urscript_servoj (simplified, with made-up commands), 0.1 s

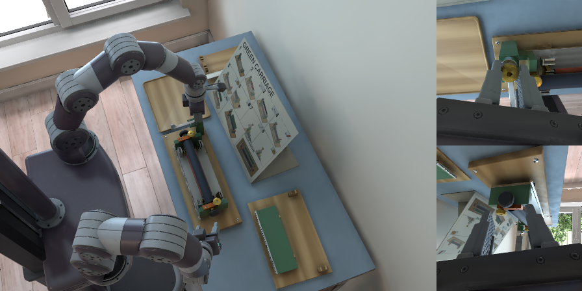R joints 28 17 43 117 88 46 163, 356 -166 138, 35 64 -69, -94 24 -25, 46. L joints 7 28 26 91 0 35 158, 462 235 140, 0 0 -100, -26 -96 0, 24. Torso joints 718. Base. Camera 270 -590 1474, 14 45 -88, 94 -34 -2
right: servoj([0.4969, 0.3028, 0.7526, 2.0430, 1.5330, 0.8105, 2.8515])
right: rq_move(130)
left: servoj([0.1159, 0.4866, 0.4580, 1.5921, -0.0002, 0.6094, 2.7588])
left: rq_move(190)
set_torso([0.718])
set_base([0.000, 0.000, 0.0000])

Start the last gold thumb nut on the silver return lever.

right: servoj([0.4974, 0.3018, 0.7501, 2.0442, 1.5303, 0.8102, 2.8547])
left: servoj([0.1163, 0.4974, 0.4643, 1.5907, 0.0021, 0.6004, 2.7589])
left: rq_move(255)
set_base([0.000, 0.000, -0.0002])
